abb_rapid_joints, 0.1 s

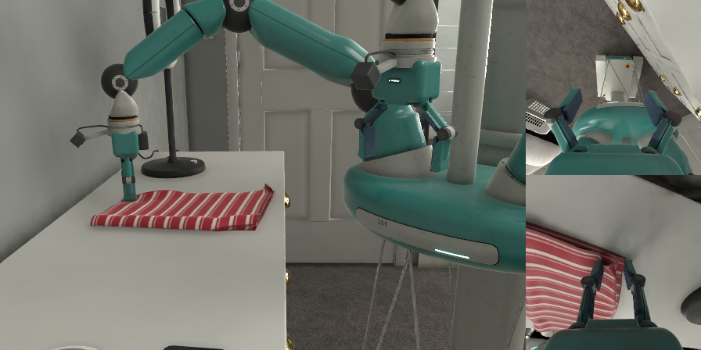R joints 36 41 75 -20 54 1, 482 -528 825, 0 0 -100, -44 -90 0, 34. L joints -28 21 115 -21 56 42, 394 71 972, 0 0 -100, 0 -100 0, 96. Torso joints 512. Camera 951 409 1127, -65 -71 -26, -73 68 -1
T_ROB_R: MoveAbsJ [35.6,40.9,74.7,-19.9,54.3,0.6], vmax, fine, tool0;
T_ROB_R: g_MoveTo 33.9;
T_ROB_L: MoveAbsJ [-28.1,21.1,114.7,-21.4,55.8,41.9], vmax, fine, tool0;
T_ROB_L: g_MoveTo 96.0;
Set_torso [512.4];

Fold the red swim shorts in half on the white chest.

T_ROB_R: MoveAbsJ [35.1,40.8,75.6,-20.4,53.2,1.5], vmax, fine, tool0;
T_ROB_R: g_MoveTo 15.4;
T_ROB_L: MoveAbsJ [-28.1,21.2,114.6,-21.4,55.9,42.0], vmax, fine, tool0;
